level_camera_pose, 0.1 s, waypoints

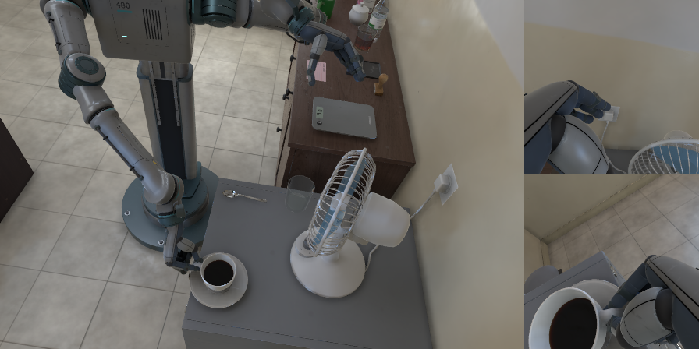R -64 869 389, 79 56 -26, -56 49 -67, 0, tips 8 48 119, 18 49 119, 6 37 76, -8 29 64, -17 31 56. L 218 474 678, 19 64 -75, -98 12 -15, 93, tips 15 10 122, 21 -103 119, 4 -105 123, -13 -106 119, -28 -102 98. Camera 922, 8 77 63, 99 -11 0
R484717347579556474444549433000t500500500i500500500m500500500r500500500l500500500 L555619420519564425402512485093t500500500i500500500m500500500r500500500l500500500

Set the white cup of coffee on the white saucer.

R484719347579556475444549433000t517540469i507469480m501499499r500500499l501500501 L555618420
